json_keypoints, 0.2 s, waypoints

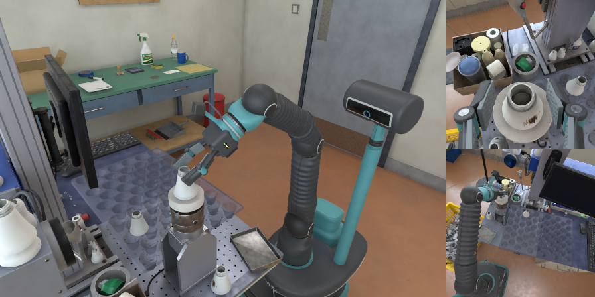R 607 5 340, 77 -23 -60, -28 -96 0, 54. Camera 903 475 716, -57 -65 -50, -76 65 1
{"arm": {"points": [515.4, 32.0, 412.6, 617.9, 40.2, 340.4, 596.8, -30.8, 340.4]}}

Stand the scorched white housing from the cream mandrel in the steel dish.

{"arm": {"points": [515.5, 32.2, 412.7, 613.7, 26.1, 340.6, 601.2, -16.2, 340.6]}}
